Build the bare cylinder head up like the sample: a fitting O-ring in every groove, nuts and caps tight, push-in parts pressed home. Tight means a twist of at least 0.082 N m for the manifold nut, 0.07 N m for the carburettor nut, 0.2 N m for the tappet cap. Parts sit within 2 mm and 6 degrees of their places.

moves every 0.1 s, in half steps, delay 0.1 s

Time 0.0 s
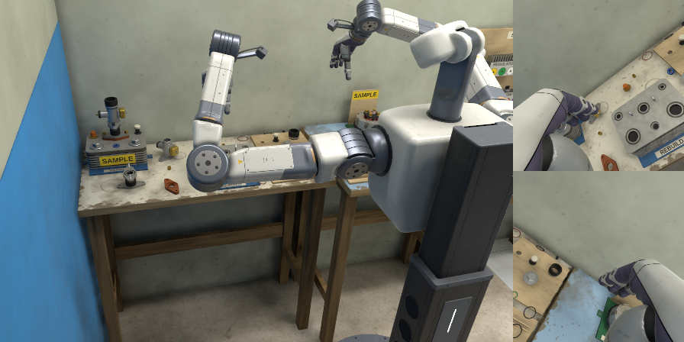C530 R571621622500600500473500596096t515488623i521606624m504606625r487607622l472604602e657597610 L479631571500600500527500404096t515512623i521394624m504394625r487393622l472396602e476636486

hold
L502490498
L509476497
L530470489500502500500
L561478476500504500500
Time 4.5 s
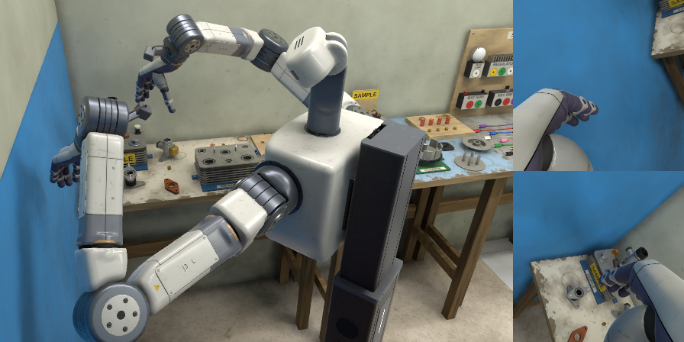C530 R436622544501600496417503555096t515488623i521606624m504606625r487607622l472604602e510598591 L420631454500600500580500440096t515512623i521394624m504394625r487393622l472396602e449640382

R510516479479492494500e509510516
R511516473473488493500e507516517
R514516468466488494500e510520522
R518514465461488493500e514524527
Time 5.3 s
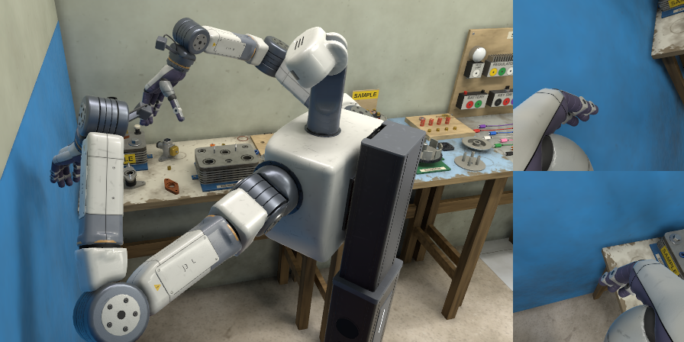C530 R444626528515584448411534531096t515488623i521606624m504606625r487607622l472604602e516606600 L420631455500600500580500440096t515512623i521394624m504394625r487393622l472396602e449640382

R536474455435492491500e528536535
R537460460429494490500e530540536
R538444468425496487500e534542536
R534430479421500486500e537540535
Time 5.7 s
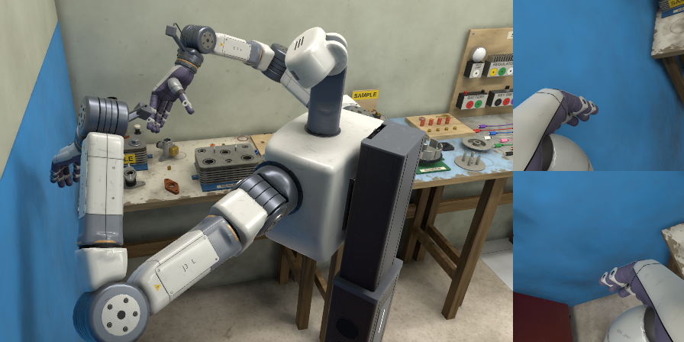C530 R452617518522549416413550506096t515488623i521606624m504606625r487607622l472604602e522614608 L420630455500600500580500440096t515512623i521394624m504394625r487393622l472396602e449640382

R532420493418504484500e541546535
R527410511414508481500e545546534
R519404532412512479500e549546533
R509404552413516477500e553548532
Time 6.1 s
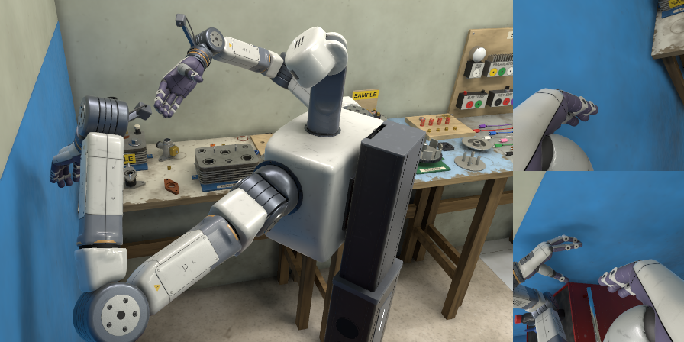C530 R457600518521499402419555482096t515488623i521606624m504606625r487607622l472604602e528620613 L420631455500600500580500440096t515512623i521394624m504394625r487393622l472396602e449641382

R499408577411520473500e554546528
R489418598410524466500e560548527
R482434619411528462500e565546525
R475456636414530459500e567544522
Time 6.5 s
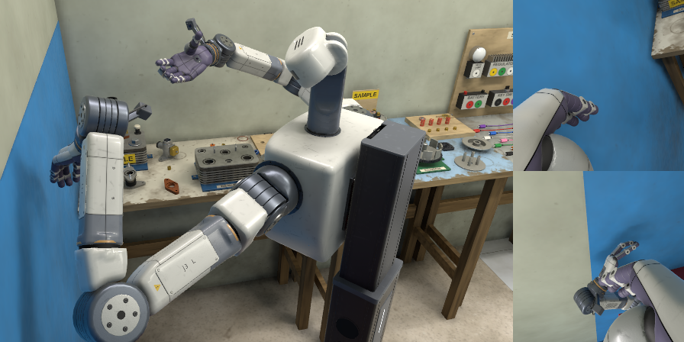C530 R456579535501440420425553460096t515488623i521606624m504606625r487607622l472604602e539629619 L420631455500600500580500440096t515512623i521394624m504394625r487393622l472396602e449641382

R471480647414532455500e568542518
R469508655417532451500e569540514
R472540653420532446500e569534510
R476570652423532440500
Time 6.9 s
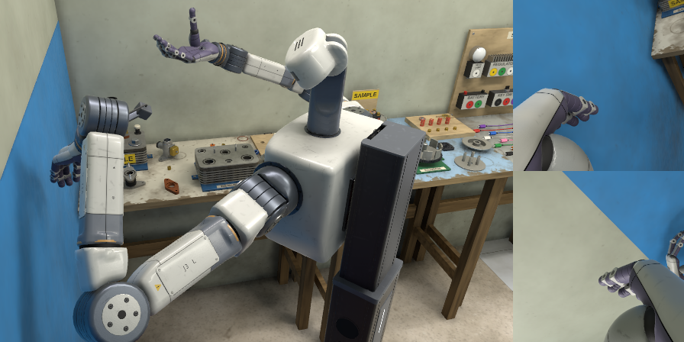C530 R448576567463412469431548446096t515488623i521606624m504606625r487607622l472604602e552637622 L420630455500600501580500440096t515512623i521394624m504394625r487393622l472396602e449640382

R486596640426532436500e572524504
R498618630428530433500e569522500
R512638618431530431500e571516498
R528646606433528430500e568508495
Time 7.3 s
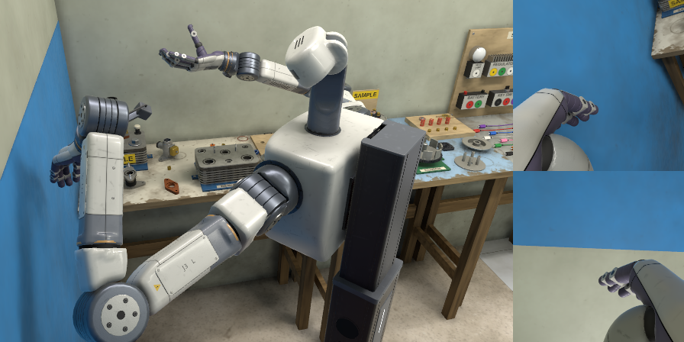C530 R445601600423443528441547434096t515488623i521606624m504606625r487607622l472604602e571642623 L420630455500600500580500440096t515512623i521394624m504394625r487393622l472396602e448641382

R548650600433530428500e570500494
R567646595435532428500e568492491
R589636595435536430500e571484490
R610618594435540432500e569478488
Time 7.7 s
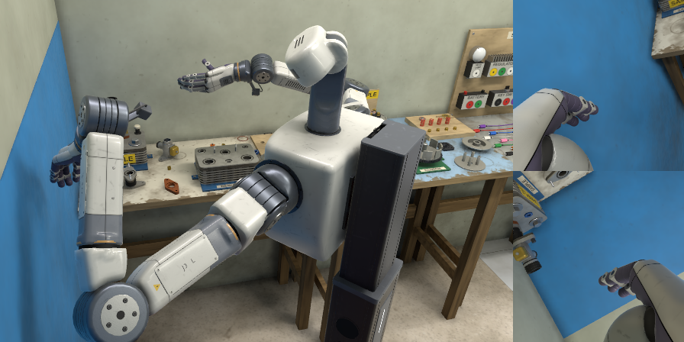C530 R456630618418496557448543427096t515488623i521606624m504606625r487607622l472604602e582642622 L420630455500600500580500440096t515512623i521394624m504394625r487393622l472396602e448641382

R628596591434542436500
R642570581437544442500
R649548568440544449500
R649524554441542455500
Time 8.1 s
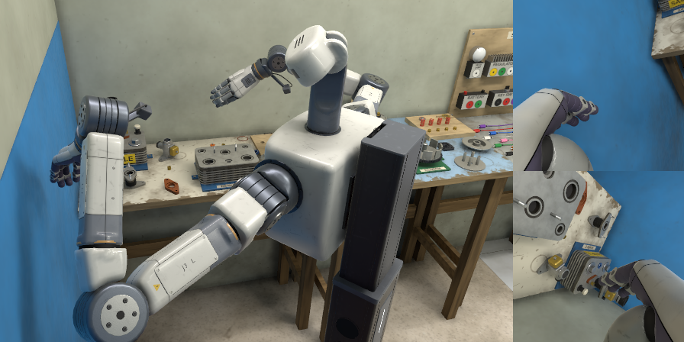C530 R488652638452560564441532426096t515488623i521606624m504606625r487607622l472604602e600635617 L420631455500600500580500440096t515512623i521394624m504394625r487393622l472396602e448641382

R646508537444538462500
R639496520447532468500
R631486504450528473500
R619476492453522478500e543486475
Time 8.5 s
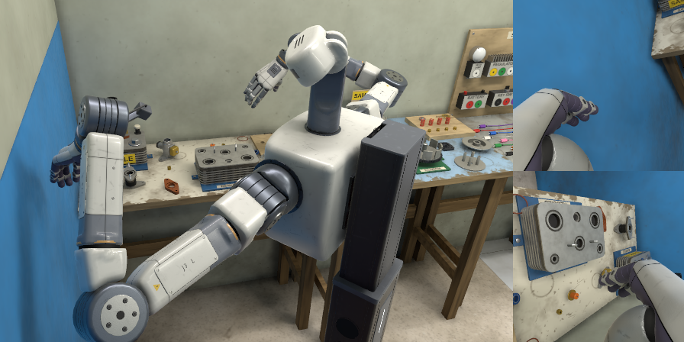C530 R514653642479586546431521430096t515488623i521606624m504606625r487607622l472604602e609631613 L420631455500600500580500440096t515512623i521394624m504394625r487393622l472396602e448641382

R609472482457516480500e539490476
R595470478462512485500e534492477
R583470478468510488500e532490477
R573472478471506491500e528494480
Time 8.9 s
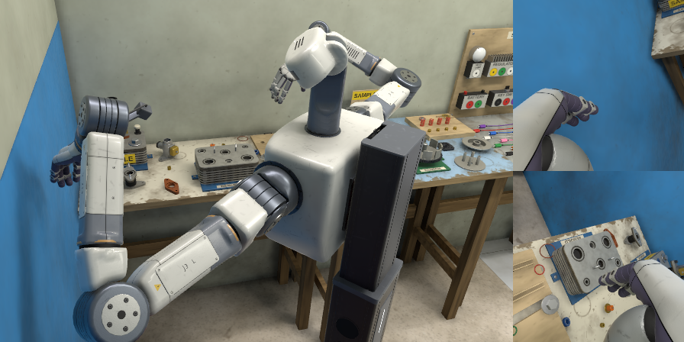C530 R538648636495598518425508434096t515488623i521606624m504606625r487607622l472604602e619628606 L420630455500600500580500440096t515512623i521394624m504394625r487393622l472396602e449640382

R561474478475504494500
R550478480481502495500
R539482484485502495500
R528486489489502496500
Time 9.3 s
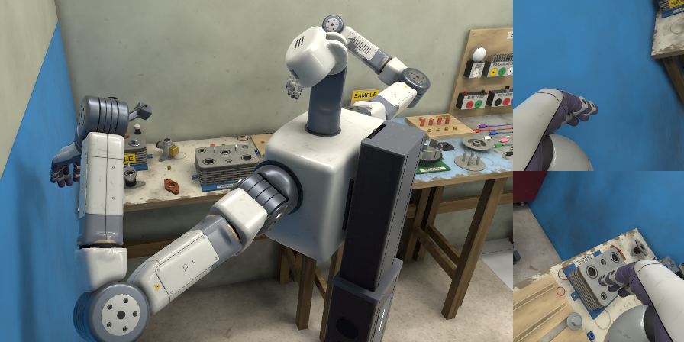C530 R548643632499600505424502435096t515488623i521606624m504606625r487607622l472604602e623627604 L420631455500600500580500440096t515512623i521394624m504394625r487393622l472396602e449641382

R517492493
hold
R502500498498500500500
R500500500
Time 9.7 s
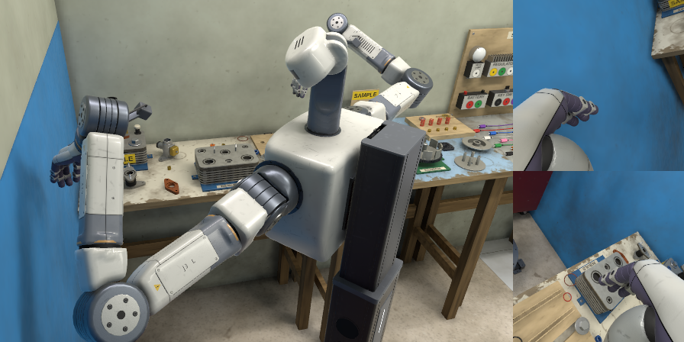C530 R551642630500600501424500435096t515488623i521606624m504606625r487607622l472604602e624627602 L420631455500600500580500440096t515512623i521394624m504394625r487393622l472396602e449641382

hold
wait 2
Ri499500500m500490500r500497501
Ri497500500m500466493r500476499l501488505
Ri495500500m501445471r501442481l504457504
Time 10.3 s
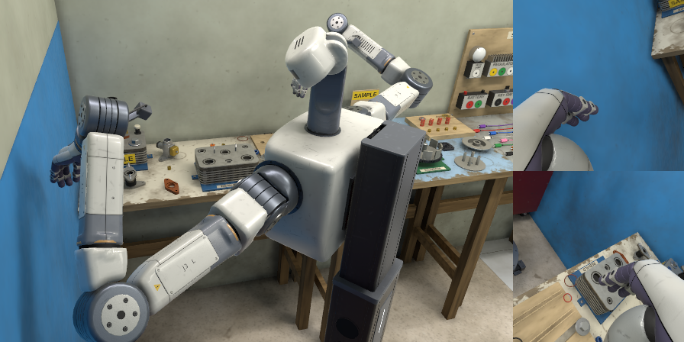C530 R551642630500600500424500435096t515488623i521606624m504604625r487606622l472604602e624627602 L420631455500600500580500440096t515512623i521394624m504394625r487393622l472396602e449641382

Ri495500500m502451457r502440455l507437481
Rm502473461r503462450l506450456
Rm501492480r501489465l503478459
Rm501497492r501499486l500498478
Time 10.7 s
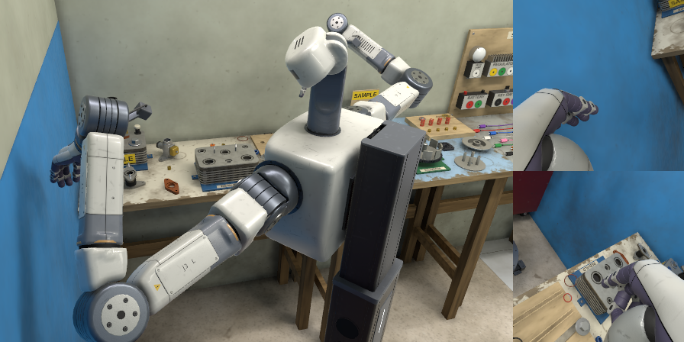C530 R551642630500600500424500435072t515488623i515605624m506545585r489541582l478540586e624627602 L420631455500600500580500440096t515512623i521394624m504394625r487393622l472396602e449641382

Rm500500495r500500495l500502493
Rm500500496l501501496
Rl501500496
R500496500t500510501i500484501r500501499
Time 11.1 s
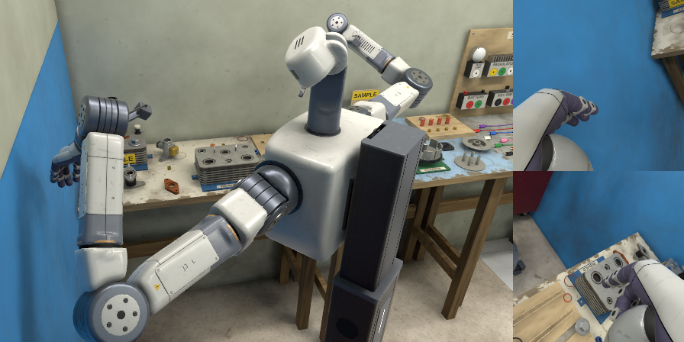C530 R551642630500600500424500435072t515488623i515605624m506544575r490540567l479539562e624627602 L420631455500600500580500440096t515512623i521394624m504394625r487393622l472396602e449641382

R500488500500498500500t500512501i500483498
R502492502500496500500t500513500i500485495
R501510506500492500500t500510497i501486483
R502532511500488500500t500511490i501488485
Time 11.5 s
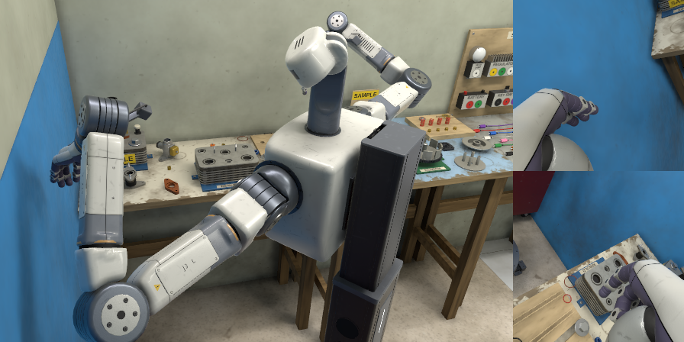C530 R552640630500600500425500434051t515500624i515588622m506543575r490540566l479539560e623627603 L420631454500600500580500440096t515512623i521394624m504394625r487393622l472396602e449641382

R504548513500484500500t500513484i501490490
R504558515500480500500i501491498
R504564515500478500500t501511491i501488500
R503570517502476500500t501511497i501489500
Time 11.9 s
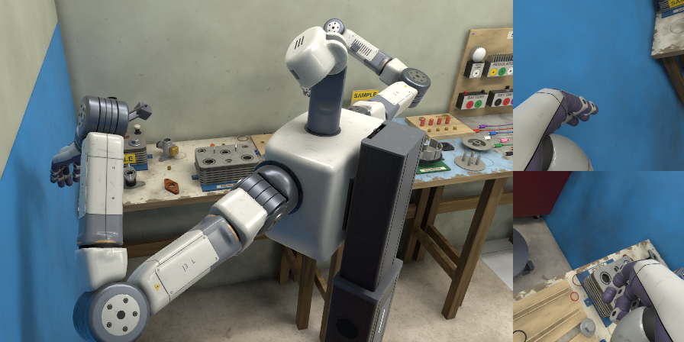C530 R552649633500600500432500427028t516515610i516573608m506543575r490540566l479539560e623627603 L420630455500600500580500440096t515512623i521394624m504394625r487393622l472396602e449641382

R505574517502476500500t502510499i501494500
R505576517500474500500t501509500i500496500
R505574517500474500500
R505576519500474500500t500503499i500498499
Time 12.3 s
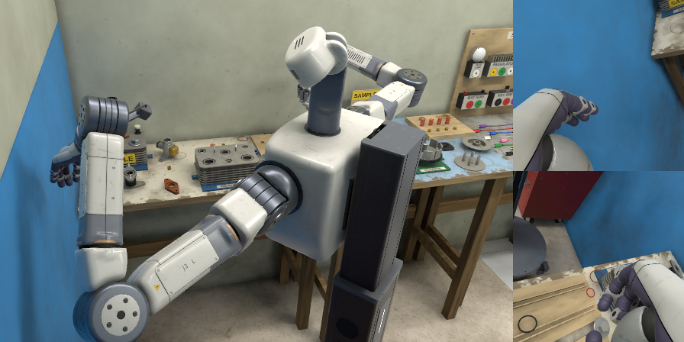C530 R553664636500600500446500416012t517526607i518563608m506543574r490540566l479539560e621627605 L420631454500600500580500440096t515512623i521394624m504394625r487393622l472396602e449641382

R505574517500474500500t500504496i502491495m500500498r500500498l500501498
R505576517500474500500t500502500i500500499m500501500r500499500l500501500
R505576517502474500500t501504498i501496498m500500499r500500499l500500499
R505574517502476500500t500500502i499504503m500500501r500500501l500500501
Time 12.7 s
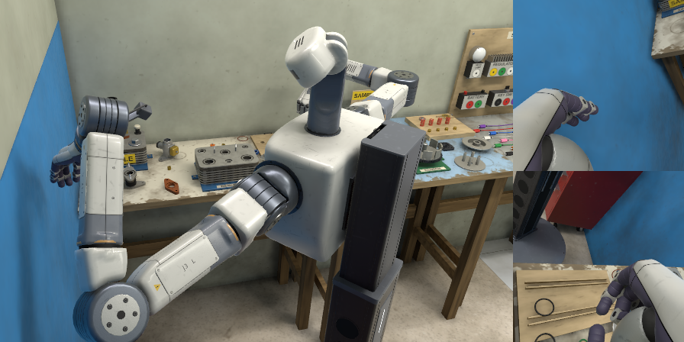C530 R554679640500600500462499408003t517532605i519557605m506543573r490540565l479539559e617629608 L420631455500600500580500440096t515512623i521394624m504394625r487393622l472396602e449641382

R505572517500476500500t500500501i499503502
R506568515500476498500l500500501
R504562513500478498500
R502554513502482500500
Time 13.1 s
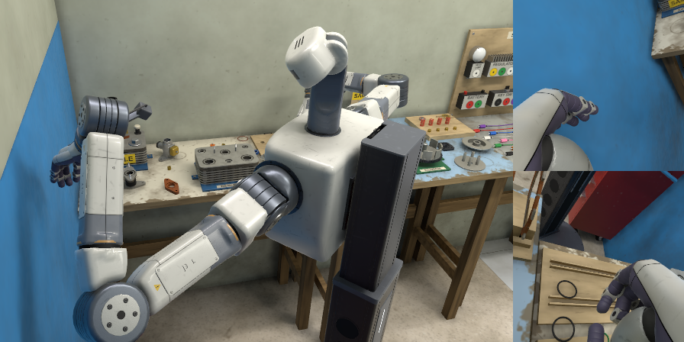C530 R555694643500600500478500402005t518533606i518561608m506543574r490540566l479539560e611633612 L420631455500600500580500440096t515512623i521394624m504394625r487393622l472396602e449641382

R502546511502486500500
R503536507500488500500
R502526502500490500500
R500518502500494500500
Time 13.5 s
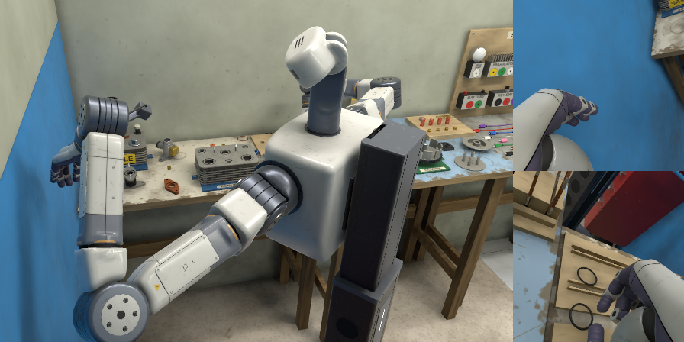C530 R556704645500600500489500401005t517532606i518562608m506543574r490540566l478539560e607636614 L420631455500600500580500440096t515512623i521394624m504394625r487393622l472396602e449641382

hold
hold
hold
R500512500
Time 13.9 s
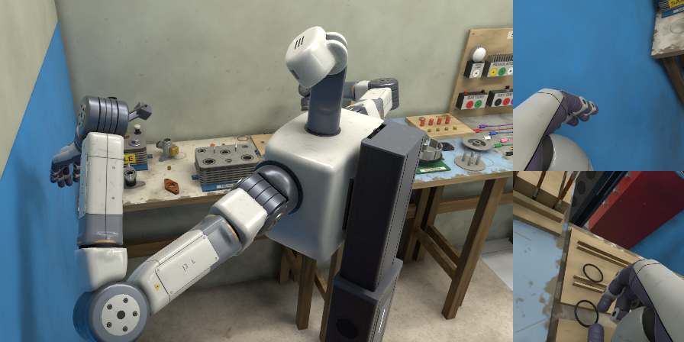C530 R556706645500600500492500400005t517532606i518562608m506543574r490540566l478539560e606637614 L420631455500600500580500440096t515512623i521394624m504394625r487393622l472396602e449641382

R500526500
R500534500
R500532500
R502524500
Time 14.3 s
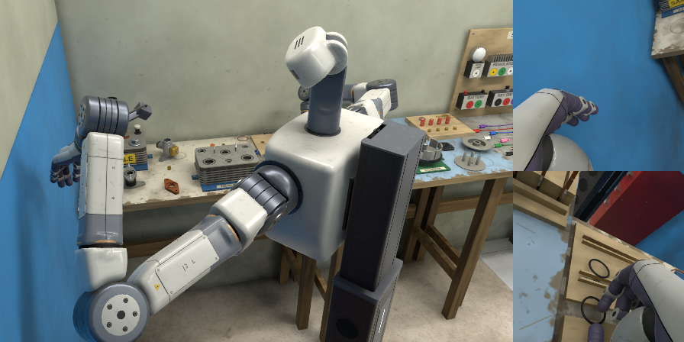C530 R556711645500600500492500400005t517532606i518562608m506543574r490540566l478539560e606638615 L420631455500600500580500440096t515512623i521394624m504394625r487393622l472396602e449641382

R500518500
R500508500
hold
hold
Rt500505501i501495500
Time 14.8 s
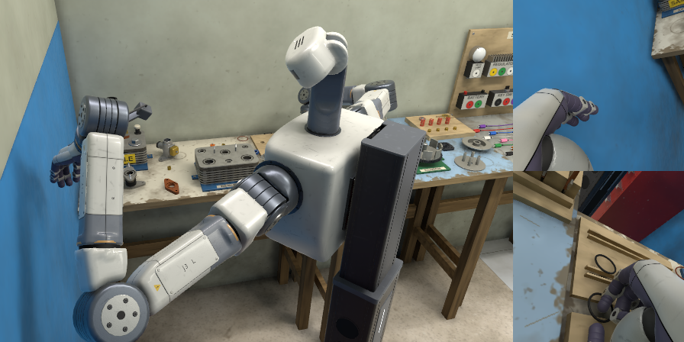C530 R556714645500600500492500400005t518533606i518562608m506543574r490540566l478539560e605639615 L420631454500600500580500440096t515512623i521394624m504394625r487393622l472396602e449641382

hold
Ri501495500
Ri500495499
Ri500495500
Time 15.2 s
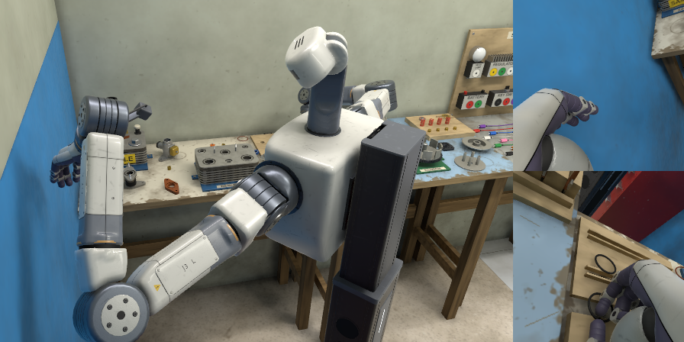C530 R556714645500600500492500400000t517537606i519557608m506543574r490540566l478539560e605639615 L420631454500600500580500440096t515512623i521394624m504394625r487393622l472396602e449641382

Rt500501500i500500499
Rt500502500i500500499
Rt500503500
Rt500503501
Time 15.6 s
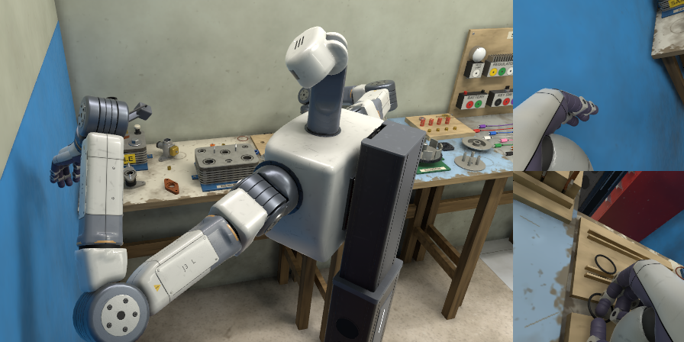C530 R556714645500600500492500400000t517539606i519557608m506543574r490540566l478539560e605639615 L420631454500600500580500440096t515512623i521394624m504394625r487393622l472396602e449641382

Rt500503501
Rt500498501
Rt500500499i500497499m500500499r500500499l500500499
Rt501502498i501495498m500500497r500500497l501500497
